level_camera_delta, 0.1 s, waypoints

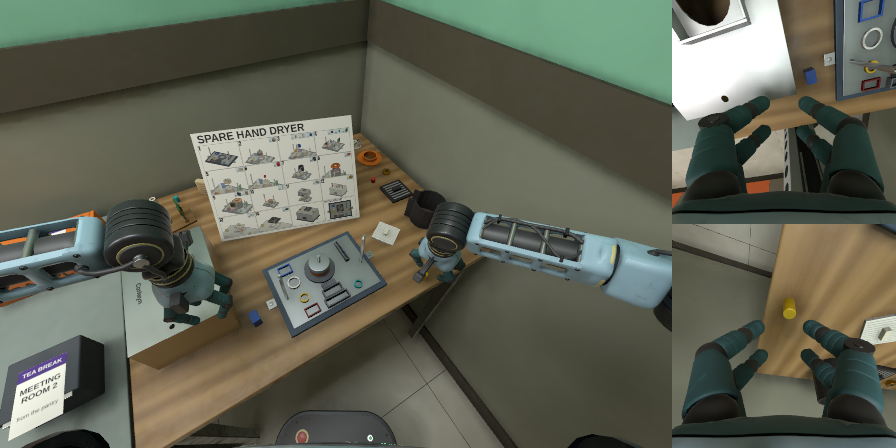R 246 577 340, 20 96 22, -73 0 68, 39, tips 19 -28 131, 19 28 131, -19 27 131, -19 -27 131. L -238 480 192, 0 100 0, 97 0 26, 29, tips 19 23 131, 19 -22 131, -19 -23 131, -19 23 131. Base. Camera 1461, 0 78 63, 100 0 0

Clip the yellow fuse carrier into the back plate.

R498500504498504503501i500500500m500500500r500500500 L501500500500500500501t500501500i500500500m500500500r500500500 B500500500
